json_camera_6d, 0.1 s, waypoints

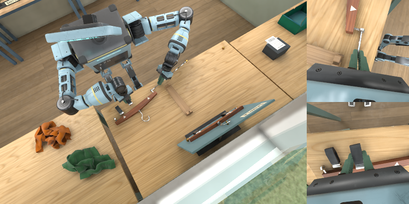R -177 -12 1181, 12 43 90, 77 -61 19, 26. L 45 -138 1229, -33 69 65, -62 -68 40, 5. Base. Camera 1074, -12 -43 -90
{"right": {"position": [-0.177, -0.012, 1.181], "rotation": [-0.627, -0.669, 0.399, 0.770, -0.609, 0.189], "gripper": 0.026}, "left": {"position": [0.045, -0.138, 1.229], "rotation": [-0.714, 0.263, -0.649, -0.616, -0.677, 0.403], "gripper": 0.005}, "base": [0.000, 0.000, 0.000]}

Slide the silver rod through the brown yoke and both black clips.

{"right": {"position": [-0.177, -0.012, 1.180], "rotation": [-0.625, -0.670, 0.401, 0.772, -0.608, 0.186], "gripper": 0.001}, "left": {"position": [0.041, -0.134, 1.229], "rotation": [-0.708, 0.269, -0.653, -0.623, -0.673, 0.398], "gripper": 0.000}, "base": [0.000, 0.000, 0.000]}
